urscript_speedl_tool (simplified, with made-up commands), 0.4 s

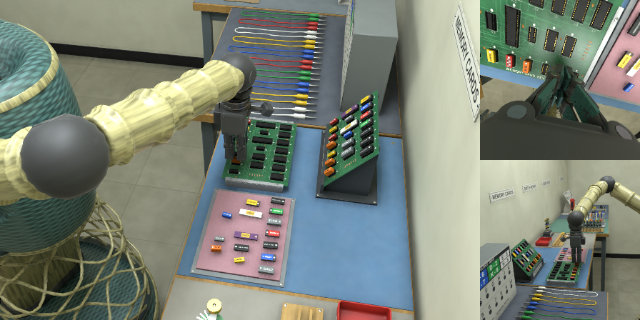R -10 850 909, 0 100 0, -18 0 -98, 2. Camera 911, 0 69 72, 100 0 0

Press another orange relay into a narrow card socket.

speedl(in_tool([0.001, 0.001, 0.006, 0.00, 0.00, 0.00]), a=5)
rq_move(255)
